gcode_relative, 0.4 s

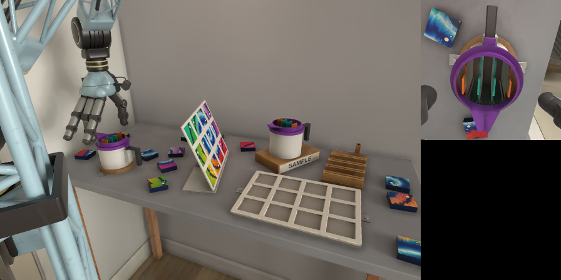R 415 -259 141, 2 2 -100, -67 74 0, 117, tips 0 -75 176, 30 118 163, 0 66 178, -30 125 157. Base. Camera -460 -209 420, 84 -38 -39, -43 -90 -5

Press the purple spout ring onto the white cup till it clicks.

G91 G1 X-0.7 Y0.5 Z41.6 A-1.5 B0.8 C-0.4 S113.3
M100 (thumb) 0.0 3.4 0.1
M100 (index) 0.0 2.2 -1.8
M100 (ring) 0.0 1.5 -1.6
